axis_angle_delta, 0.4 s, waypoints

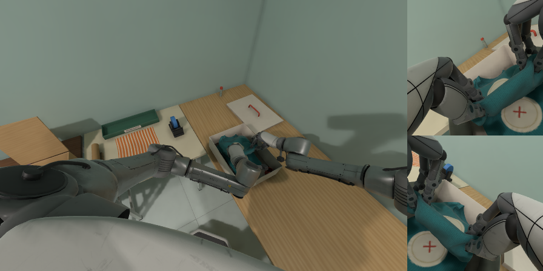R 665 -95 106, 9 32 -94, 53 79 32, 1, tips 17 39 135, 27 55 136, 7 58 137, -11 52 131. L 577 -5 106, 32 8 -94, -80 -51 -32, 1, tips 16 -38 136, 26 -55 136, 9 -57 138, -11 -52 132. Base. Head 18 52. Camera 128 22 814, 58 19 -79, 31 -95 0

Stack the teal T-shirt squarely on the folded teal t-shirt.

right position: -2.2 -2.1 -2.5; rotation: -0.83 0.56 0.05 6.6; gripper: 0.0; thumb: 0.4 3.5 -1.6; index: -0.7 -1.9 -0.9; middle: -0.1 -1.2 -0.7; ring: 0.0 0.0 0.1
left position: -2.1 -2.2 -2.6; rotation: -0.53 0.85 0.01 6.5; gripper: 0.0; thumb: 0.5 -3.7 -1.7; index: -0.6 2.1 -1.0; middle: -0.3 1.4 -0.7; ring: 0.0 0.0 0.0
base: 0.0 0.0 0.0
